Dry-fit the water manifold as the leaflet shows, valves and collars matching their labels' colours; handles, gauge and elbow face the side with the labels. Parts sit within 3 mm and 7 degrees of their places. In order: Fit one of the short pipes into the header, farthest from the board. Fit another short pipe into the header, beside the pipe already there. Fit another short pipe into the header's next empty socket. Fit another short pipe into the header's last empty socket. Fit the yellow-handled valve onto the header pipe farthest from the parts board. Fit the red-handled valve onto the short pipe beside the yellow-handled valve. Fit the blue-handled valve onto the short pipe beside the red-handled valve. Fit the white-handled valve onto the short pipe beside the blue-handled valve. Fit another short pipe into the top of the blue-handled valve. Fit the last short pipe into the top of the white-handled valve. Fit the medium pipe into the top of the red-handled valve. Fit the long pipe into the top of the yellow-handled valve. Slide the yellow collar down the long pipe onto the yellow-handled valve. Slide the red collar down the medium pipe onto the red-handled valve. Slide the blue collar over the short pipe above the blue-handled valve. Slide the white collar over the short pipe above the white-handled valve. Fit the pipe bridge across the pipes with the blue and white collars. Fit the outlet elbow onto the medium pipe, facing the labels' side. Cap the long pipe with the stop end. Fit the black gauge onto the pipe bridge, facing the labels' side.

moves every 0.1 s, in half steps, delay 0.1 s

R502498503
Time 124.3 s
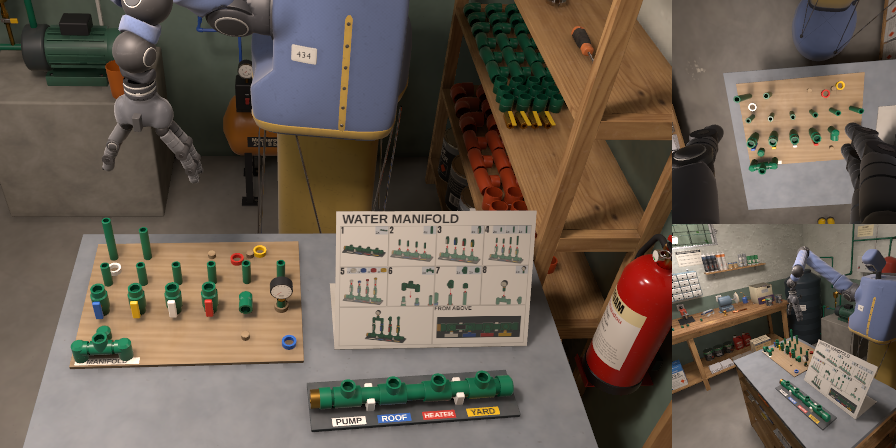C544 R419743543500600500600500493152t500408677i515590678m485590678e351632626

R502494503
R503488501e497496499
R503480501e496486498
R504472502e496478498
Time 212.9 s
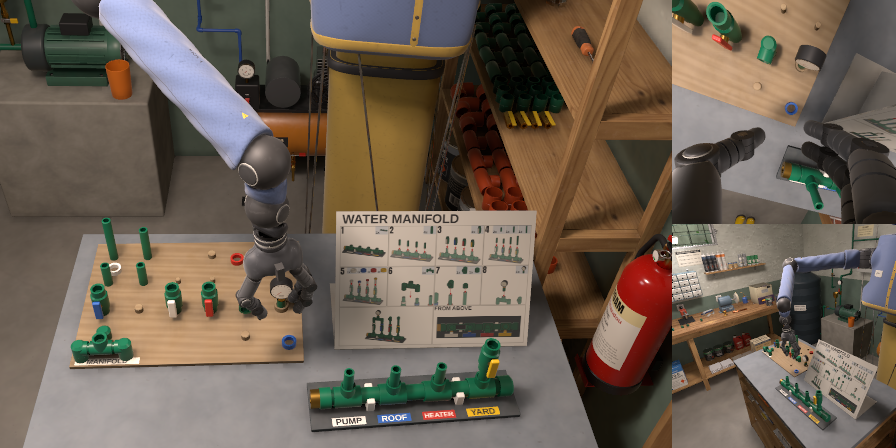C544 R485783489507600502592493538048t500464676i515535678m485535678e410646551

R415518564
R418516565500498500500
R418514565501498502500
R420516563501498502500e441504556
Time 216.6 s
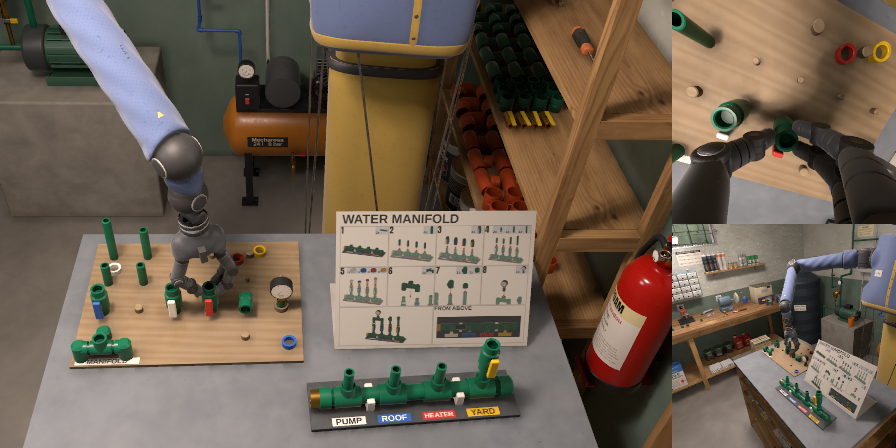C544 R448800515506600502592493538019t500479676i515520677m485521678e380653578

R501464502t500508497e497482502
R501462502t500509497e499478498
R504466502t500510497i500493498m500490497e497486499
R503472501
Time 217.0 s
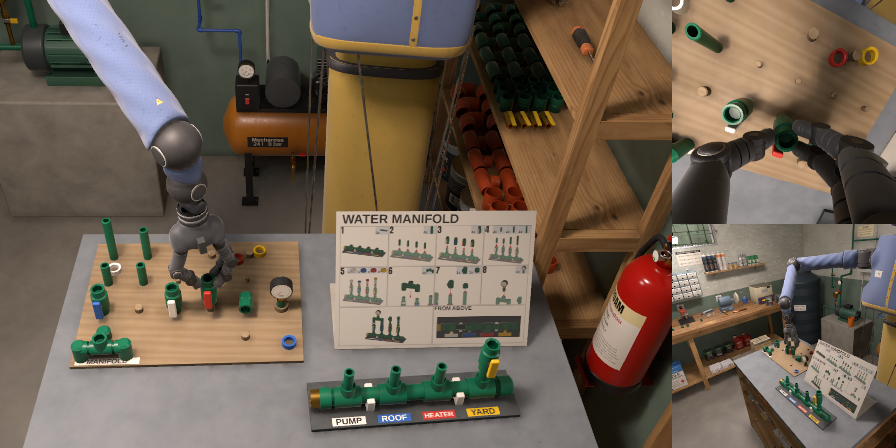C544 R447793515506600502592493538019t500479676i515520677m485521678e379649579

R502484503m500491497
Rt500509497
R503496501t500508497i500495499m500492498
Rt500507497m500493498
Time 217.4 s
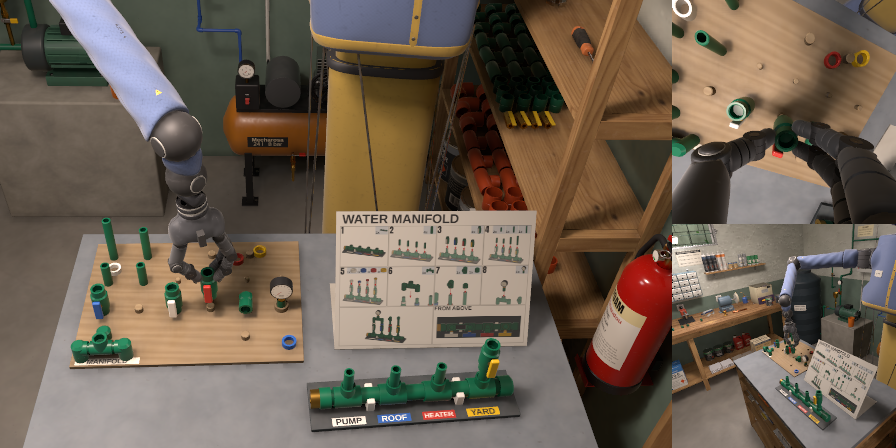C544 R447790515506600502592493538019t500479676i515519677m485521678e378647580

Rt500507498i500496499
Rt500506498m500494498
hold
Rt500506498i500497499
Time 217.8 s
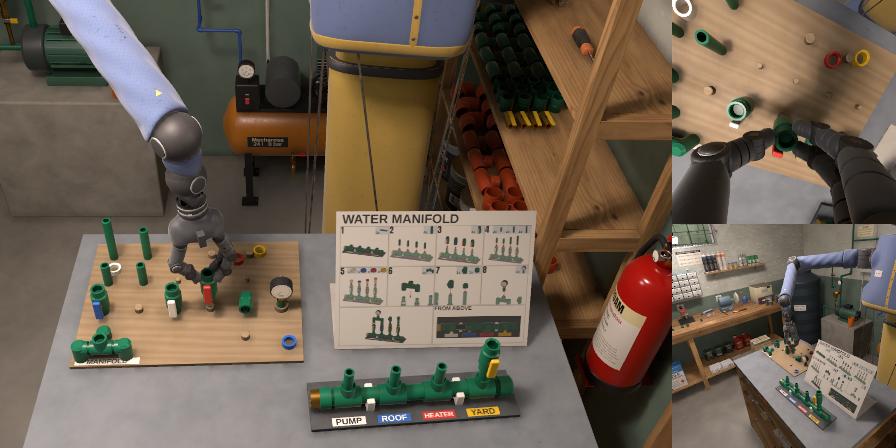C544 R448790515506600502592493538019t500478676i515520677m485521678e378647580

R503494501t500505498m500495498
hold
Rm500495499
hold
R504494502t500507498i500496499m500494499
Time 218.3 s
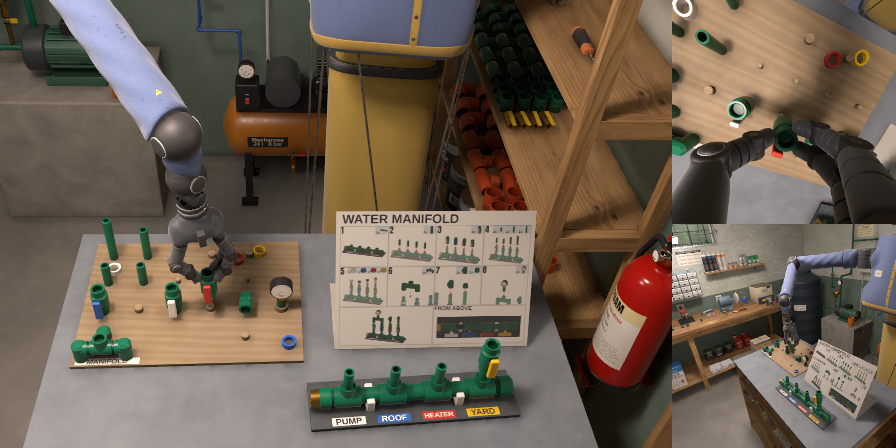C544 R448790514506600502592493538020t500478676i515520677m485521678e378647580

R507482500m500494498
R517468496m500493498
R537460487t500506498m500494498
R559458477t500505498
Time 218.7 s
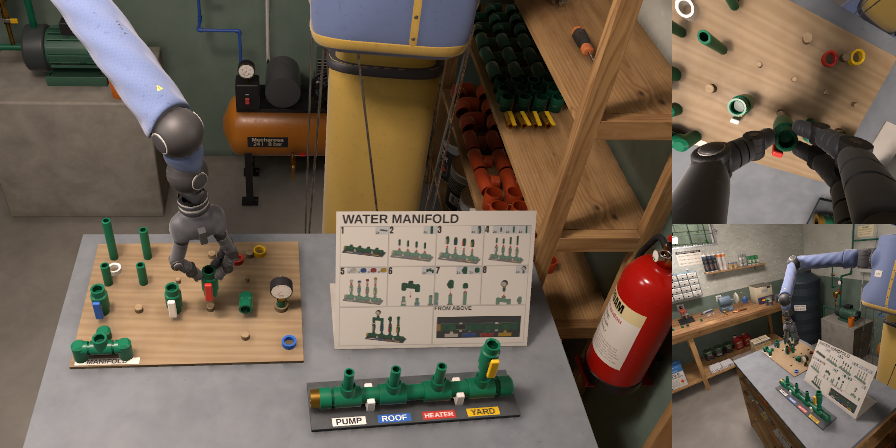C544 R449786514506600502592493538019t500478676i515520677m485521678e379645580

R579460466t500505499i500497499m500495499e547484444
R588466463501498502500t500504499e557486438
R591474460m500496499e563496436
R593480462t500504499i500498499e562502439
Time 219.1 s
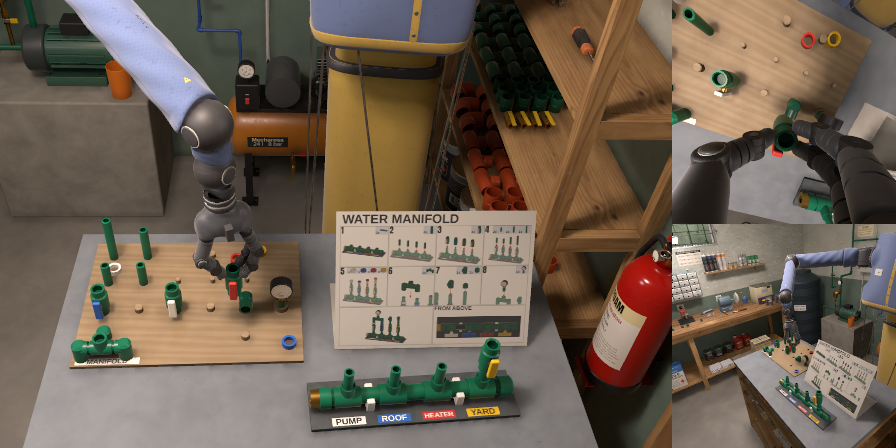C544 R465778507506600502592494539020t500478677i515520677m485521678e388642569

R592476458t500503499i500499500m500497499e568496440
R594484461500498500500t500502499m500498499e571498440
R595486463e571506445
R596478457i500499499e577502446
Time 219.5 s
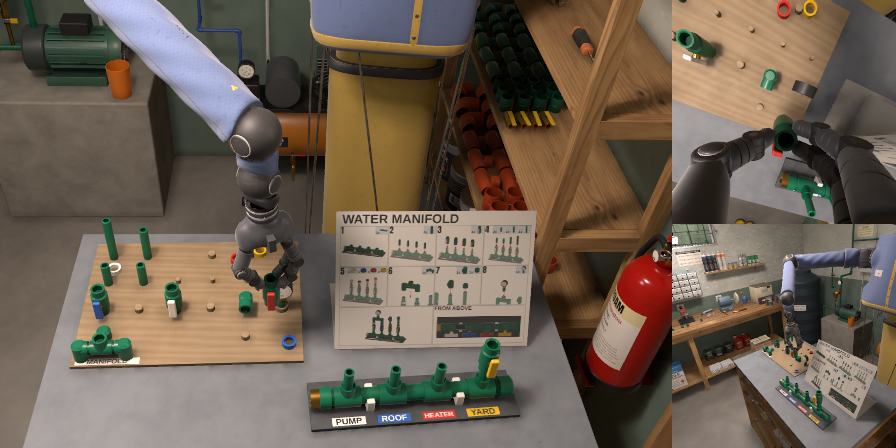C544 R485776498506600503592494540020t500478677i515520678m485521678e404641555

R594484461e575502450
R593484459497498499500t500504499i500498499m500496499
R593486459t500505498i500497499m500495498
R594486461500498500500t500507498i500496499m500494498
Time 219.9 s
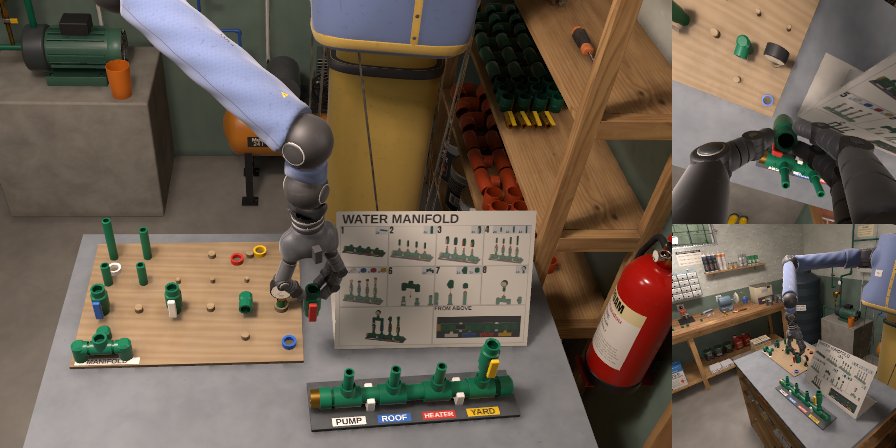C544 R506772488506600503591494540021t500477676i515520677m485521678e421641544

R594484461e590504459
R596484460i500496499e593498462
R596484460
R596484460497498499500t500505498
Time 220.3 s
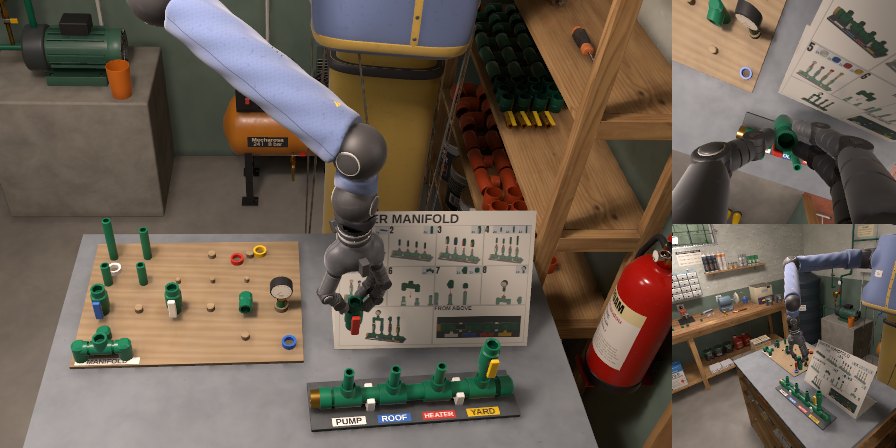C544 R526770479505600504591493541019t500478676i515520677m485521678e441641535

R594486461i500497499
R593488462498498501500m500495499
R594490461t500505499e608506478
R594490461e609506482
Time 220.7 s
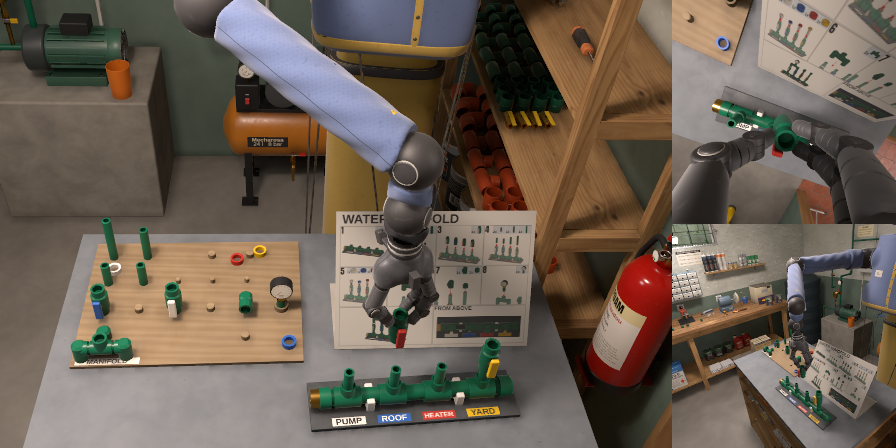C544 R547767470505600503590494542020t500478676i515520677m485521678e462642529

R585494462e603510489
R574500470m500496498
R552508480t500503499i500498500m500497499
R533508488t500502499i500499500
